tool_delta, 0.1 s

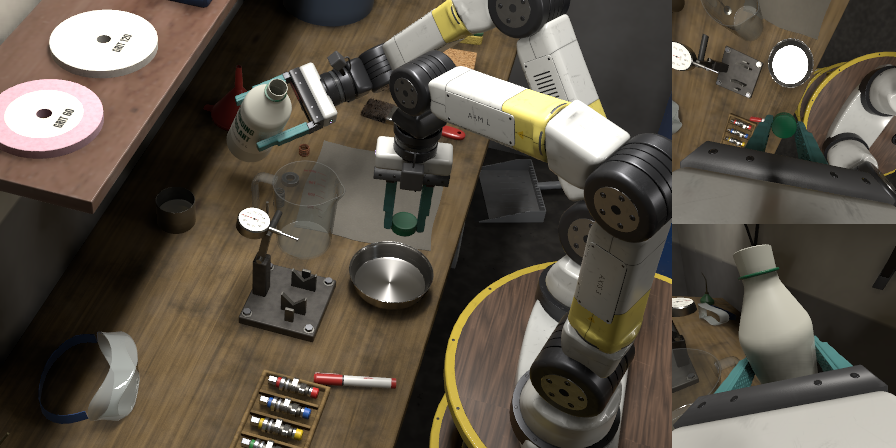R -77 1268 1585, -89 23 -39, -45 -46 76, 84. L 174 1181 1251, 0 100 0, 100 0 -10, 39. Camera 1461, 4 69 72, 100 -6 0

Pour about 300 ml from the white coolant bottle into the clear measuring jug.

R495504484497498497494 L504501476500500484492
